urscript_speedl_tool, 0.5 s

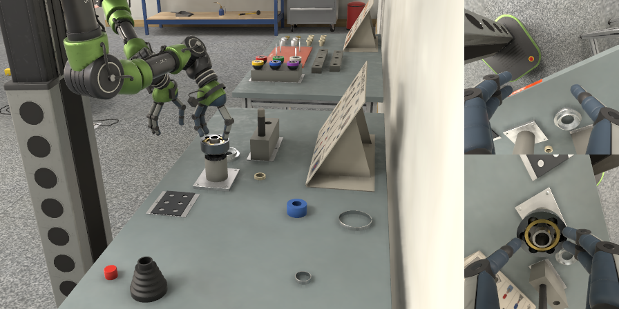R -77 553 1379, 0 100 -1, -80 1 60, 61, tips 0 -39 146, 12 39 146, -12 39 146. L -238 605 1593, 0 100 0, 72 0 70, 87, tips 0 53 145, 12 -51 147, -12 -51 147. Base. Camera 706, -2 41 91, 100 5 0

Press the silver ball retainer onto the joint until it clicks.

speedl(in_tool([0.001, 0.002, -0.012, 0.00, 0.00, 0.00]), a=5) # right
rq_move(131) # right
set_thumb([0.000, 0.000, 0.000]) # right
set_index([0.000, -0.003, 0.000]) # right
set_middle([0.000, 0.000, 0.000]) # right
speedl(in_tool([0.000, 0.000, 0.000, 0.00, 0.00, 0.00]), a=5) # left
rq_move(78) # left
set_thumb([0.000, 0.000, 0.000]) # left
set_index([0.000, 0.000, 0.000]) # left
set_middle([0.000, 0.000, 0.000]) # left
set_base([0.000, 0.000, 0.000])
